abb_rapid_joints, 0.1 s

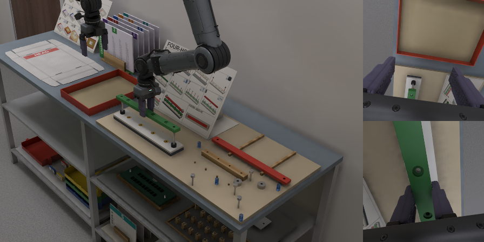R joints 2 32 -90 104 -13 -73 12, 32 -73 122, -3 -2 -100, -100 -1 3, 30. L joints -44 78 -43 139 -4 -57 -5, 40 291 266, 0 0 -100, 100 0 0, 94. Torso joints 735. Base. Camera -1023 -1422 1145, 58 62 -53, 74 -67 2
T_ROB_R: MoveAbsJ [2.3,32.0,-90.3,103.7,-12.9,-72.5,11.8], vmax, fine, tool0;
T_ROB_R: g_MoveTo 29.8;
T_ROB_L: MoveAbsJ [-43.9,78.3,-43.3,138.6,-3.8,-56.9,-5.4], vmax, fine, tool0;
T_ROB_L: g_MoveTo 94.0;
Set_torso [734.8];
Set_base [0.0,0.0,0.0];

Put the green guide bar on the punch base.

T_ROB_R: MoveAbsJ [1.4,30.8,-88.6,100.5,-13.7,-70.8,11.6], vmax, fine, tool0;
T_ROB_R: g_MoveTo 0.3;
T_ROB_L: MoveAbsJ [-43.9,78.3,-43.2,138.6,-3.8,-56.9,-5.3], vmax, fine, tool0;
Set_base [0.0,0.1,0.0];
